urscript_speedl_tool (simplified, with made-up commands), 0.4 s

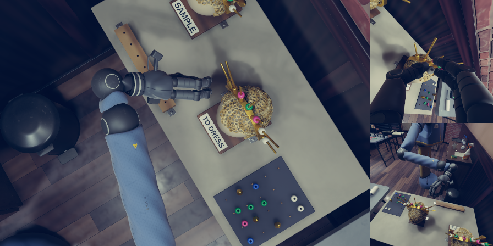R 32 1216 218, 87 48 8, 47 -78 -41, 9, tips 0 -17 177, 15 13 177, -15 17 178. Base. Camera 1520, -1 100 9, 100 1 0

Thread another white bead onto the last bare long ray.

speedl(in_tool([0.119, -0.020, -0.062, -0.19, -0.13, -0.02]), a=5)
rq_move(255)
set_thumb([0.000, -0.003, 0.001])
set_index([0.000, 0.003, 0.001])
set_middle([0.000, 0.003, 0.002])
set_base([0.000, 0.000, -0.002])
